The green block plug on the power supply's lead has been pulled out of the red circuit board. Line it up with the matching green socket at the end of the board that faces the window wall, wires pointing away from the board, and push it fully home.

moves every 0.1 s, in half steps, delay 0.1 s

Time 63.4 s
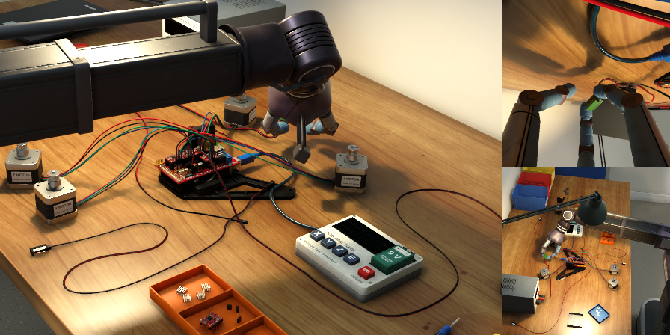C529 R521635528506572569411472536025t500475647i516511648m484509648e495590473

R497498509487514458500
R497498509483514458500
R500498510479512459500
R500498510476510463500
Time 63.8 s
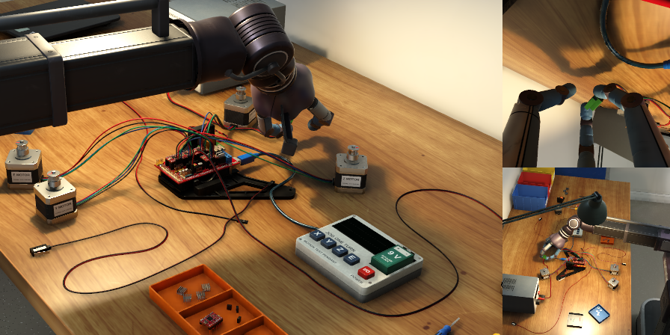C529 R521635529530572563411498545026t500475647i516510648m484510648e481590477

R499498508482506475500
hold
R500498500497502494500
hold
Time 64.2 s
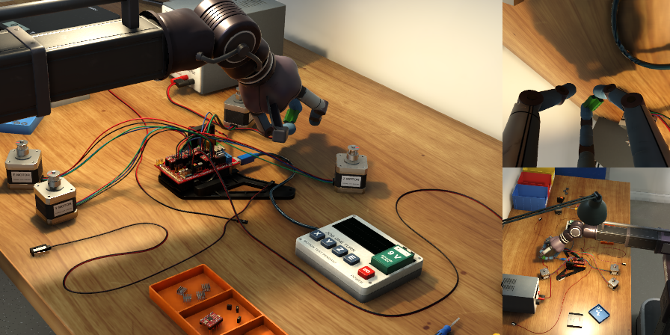C529 R522635530545572553414518548026t500475647i516510648m484510648e473590483

hold
hold
hold
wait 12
Rm505496498
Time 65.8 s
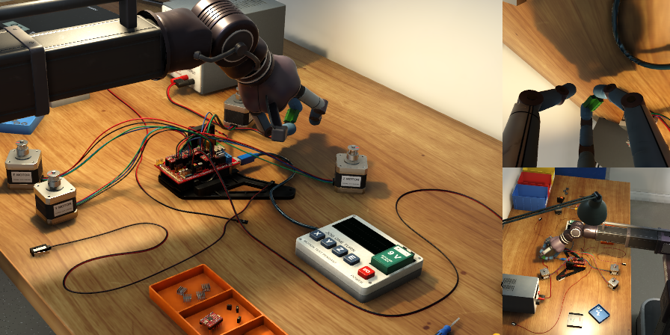C529 R522634530546572553415519548026t500475647i517510648m484510648e473590483

Rm507495497
Rm509494496
Rm510496496
Rm511498496
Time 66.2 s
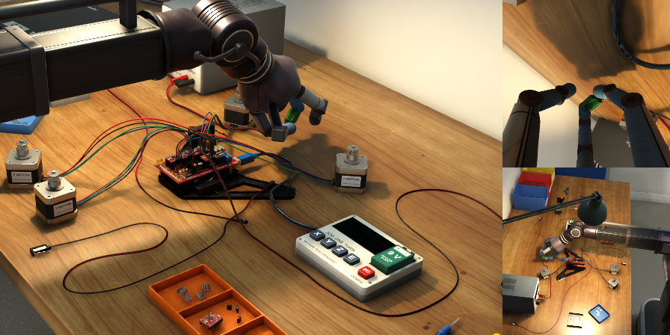C529 R522634530546572553415519548025t500475647i516510648m484506647e473590483

Rm513502495
hold
hold
hold
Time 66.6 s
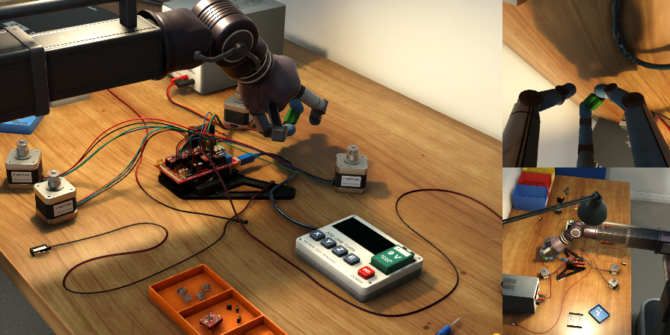C529 R522634530546572553415519548025t500475647i518511649m486507647e473590483

hold
hold
hold
hold
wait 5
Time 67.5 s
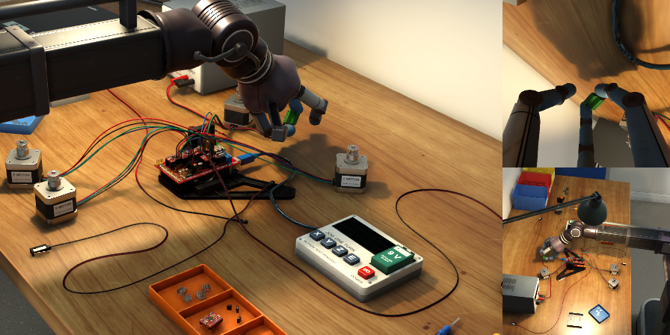C529 R522634530546572553415519548025t500475647i519511649m487507646e473590483

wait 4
Rm500501500
Rm500501501
hold
Ri492498497m505500499
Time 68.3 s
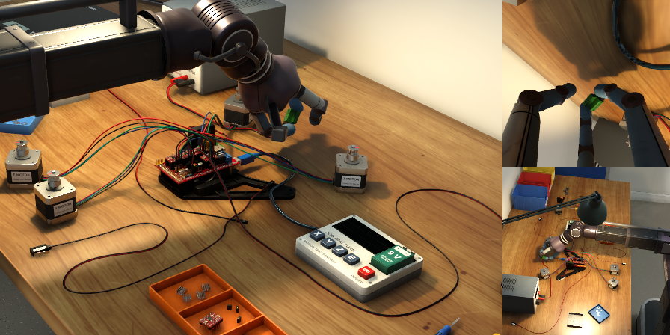C529 R522634530546572553415519548026t500475647i517511648m483508648e473590483

Rm510499496
Ri493499497m512499496
hold
hold
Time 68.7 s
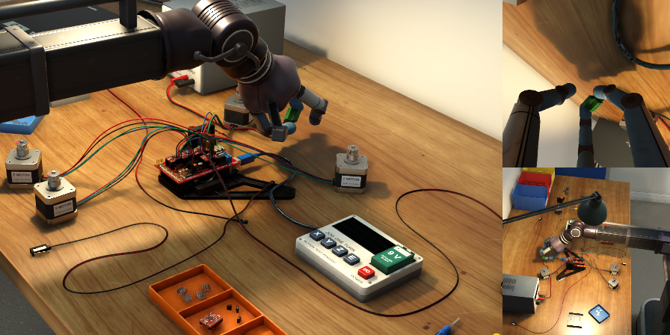C529 R522634530546572553415519548026t500475647i516511648m483509648e473590483

hold
R499500496510500513500
R499500494518502525500
R499500492524502537500
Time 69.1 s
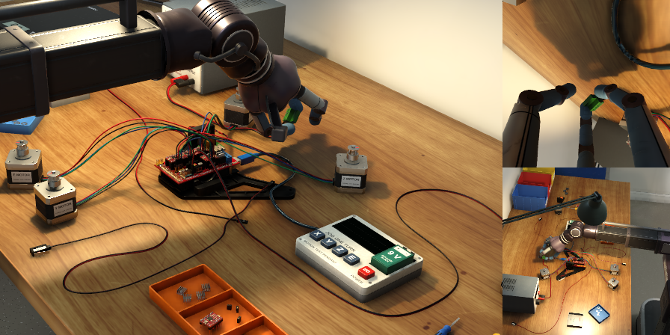C529 R521634530545572554414517549026t500475647i517512648m484509648e473590482

R499500494525504541500
R497500494523504541500
R497498494519506542500
R497500494517506544500
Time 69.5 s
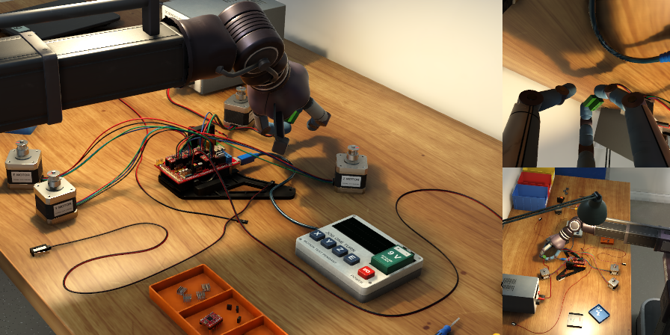C529 R521635529530572563415491551026t500475647i517511648m485509648e481590477

R499500494513506544500
R499500494511508545500
R497498494509508545500
R497498496505510546500
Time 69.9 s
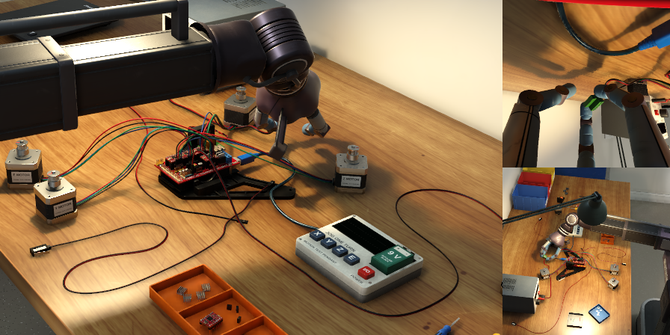C529 R520635528514572568423465553026t500475647i517511648m485509648e490590474

R495500497503510546500
R497500496499510547500
R497500496497512545500
R497498496495512545500
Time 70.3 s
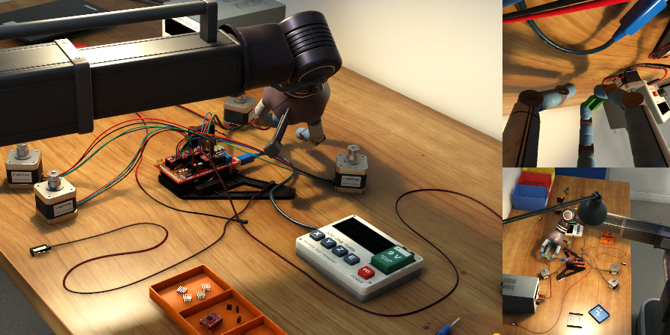C529 R519635527498572569439444556026t500475647i517511648m485509648e498590473

R496498499495514543500
R495498497493514544500
R496500499491516542500
R496500499487516543500
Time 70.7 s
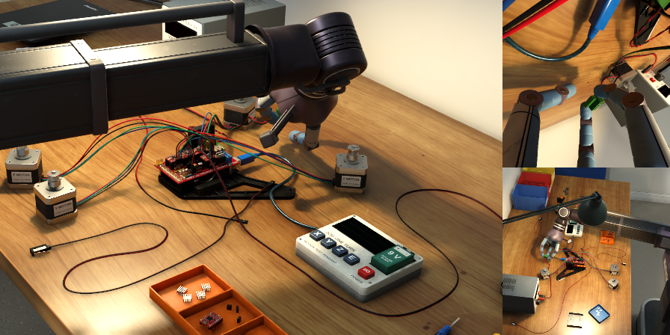C529 R518634527484572568460432562026t500475647i517511648m485509648e505590474

R496500499486516541500
R495500497484518541500
R495498497484518539500
R496500499482520539500
